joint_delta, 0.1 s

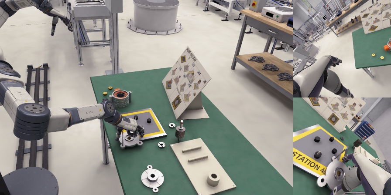R joints 61 99 -83 109 50 -41 62, 442 -568 898, 4 -2 -100, 88 -47 4, 96, tips 15 -12 123, 23 106 124, 6 106 125, -10 40 67, -21 39 60. L joints 116 34 -79 110 83 -98 74, 496 86 1226, 0 0 -100, -100 0 0, 96, tips 15 12 123, 21 -106 124, 4 -106 125, -13 -107 122, -28 -104 102. Torso joints 692. Camera -127 -1220 1714, 60 58 -56, 71 -70 4

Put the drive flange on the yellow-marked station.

R493493490495481511518500t500500500i500500500m500500500r500500500l500500500
